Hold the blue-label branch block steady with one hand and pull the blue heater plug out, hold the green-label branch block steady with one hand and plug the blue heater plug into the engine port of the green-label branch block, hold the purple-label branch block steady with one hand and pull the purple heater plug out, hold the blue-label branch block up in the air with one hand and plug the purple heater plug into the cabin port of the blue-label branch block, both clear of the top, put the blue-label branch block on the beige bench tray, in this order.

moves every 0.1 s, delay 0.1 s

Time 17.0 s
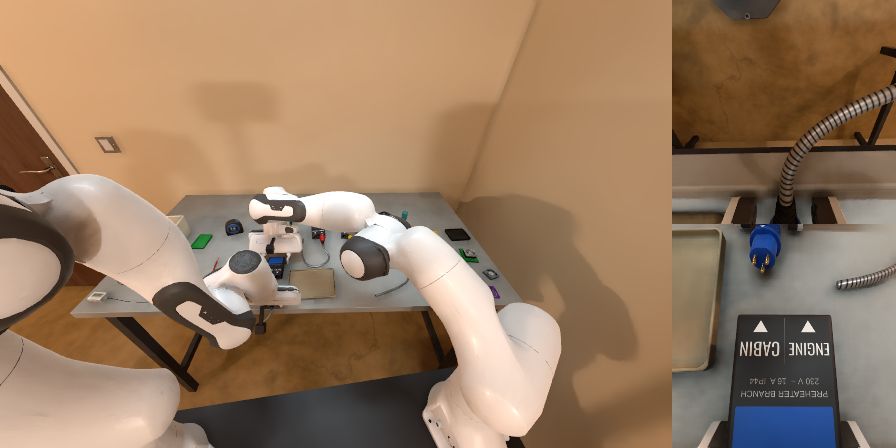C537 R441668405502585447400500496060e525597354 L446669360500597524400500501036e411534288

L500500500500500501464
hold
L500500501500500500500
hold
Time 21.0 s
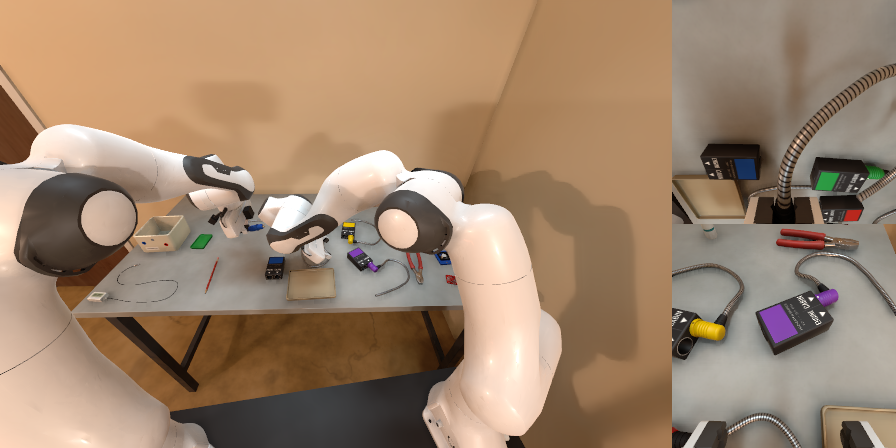C537 R492651410569570517524500403075e540557337 L415637423521598499503500600012e406543312

R487498508502471497500 L505500538501522501500
R480497513502471497500 L509501536501523502500
R471495518502471497500 L513501533502524503500
R463495523503470497500 L515503531502524503500
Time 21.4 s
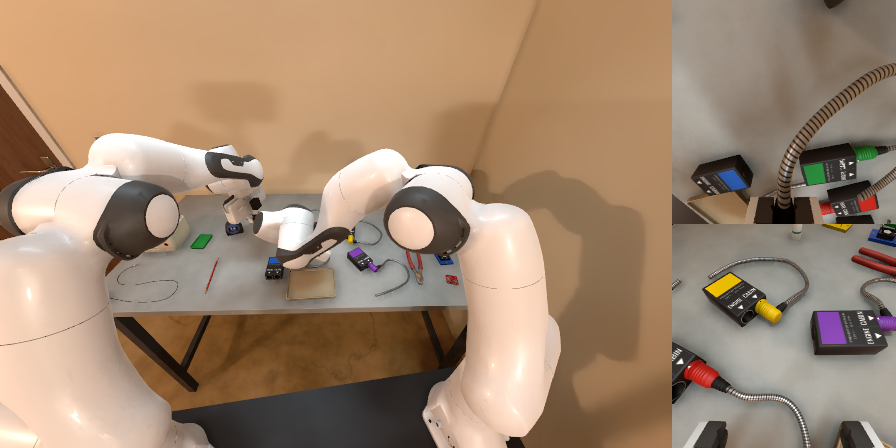C537 R484650415558566547564499423075e540554334 L419637439517598493538500592012e408553327

R457495525504470498500 L518504530503525504500
R454494526504470499500 L520504530503526504500
R454494527504471499500 L521504529504525503500
R455494526504472499500 L520505528504524503500
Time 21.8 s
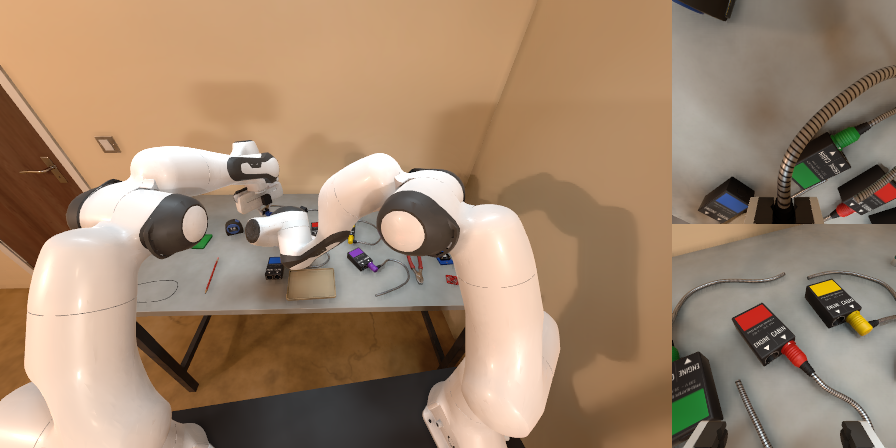C537 R464647426533562571591499458075e538558337 L427639452508599492571500570012e411566338

R460495523504475499500 L518504525504521503500
R467495520504479500500 L515503521503518502500
R475497515503483501500 L510502516502513501500
R483498510502488501500 L507502511502509500500
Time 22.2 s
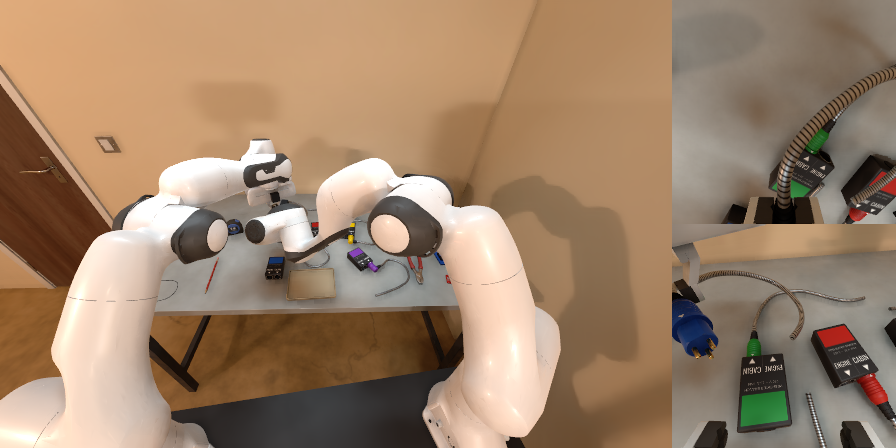C537 R450645435509558581599499490075e536562341 L433640461503600494588501547012e414579346

R491499506501494501500 L505501506501505500500
R496499503
L500501501500500500500
hold
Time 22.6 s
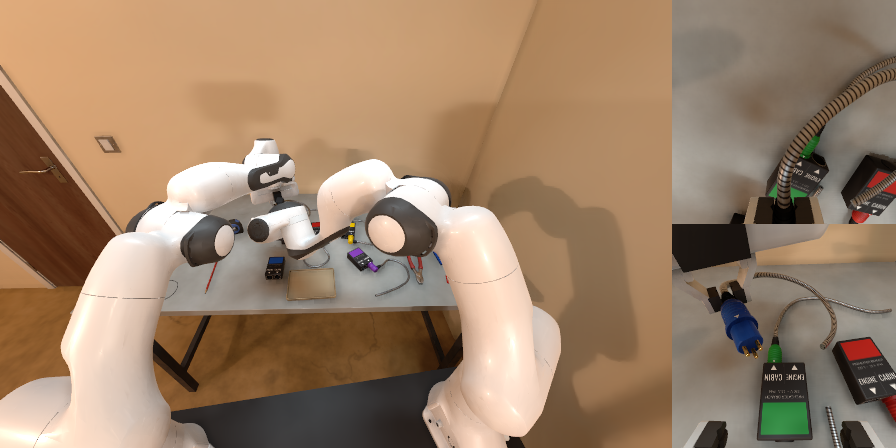C537 R447645436504557582600500495075e535563342 L435640463502600495590500543012e414582347

hold
hold
R500506503500499500500
R500513505
R502522509 L500502502500501500500
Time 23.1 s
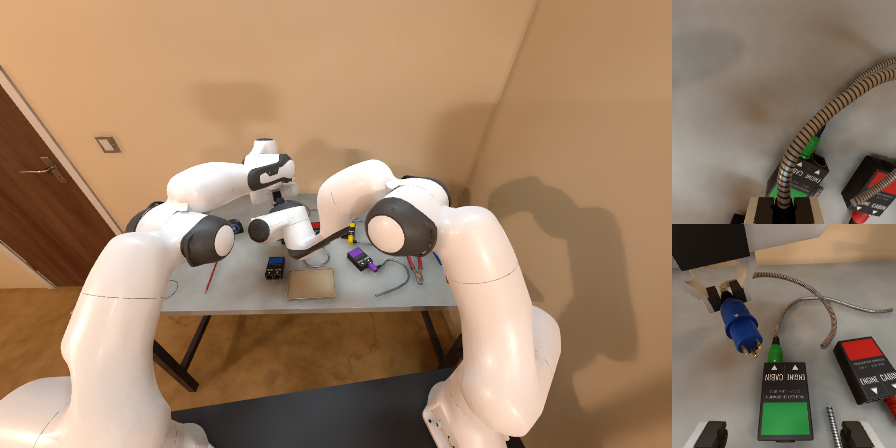C537 R447646437504557582600500496075e535565343 L435640463502600495590500543012e414582347

R501526510 L500506503501501501500
R501530507500499501500 L501513507501500503500
R500528503 L501518509501500504500
R500523501 L501518508501501503500
